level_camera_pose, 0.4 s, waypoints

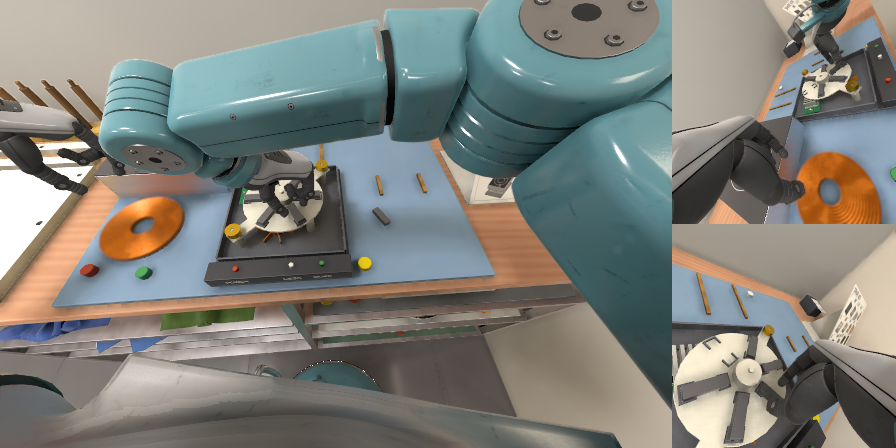R -75 303 252, 0 100 0, 81 0 59, 12, tips 15 28 124, 15 66 126, 7 44 67. L -382 251 267, 0 100 1, -67 0 -75, 25, tips 15 -19 125, 15 -74 125, 6 -44 74. Base. Camera 391, 0 82 57, 100 0 0
R481576313500600500581500559012t500500500i500500500m500500500 L405563317500600501433500425025t500500500i500500500m500500500 B500500500

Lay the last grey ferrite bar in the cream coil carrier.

R488573314503600499550500587012t501500500m500500507 Lm500500499
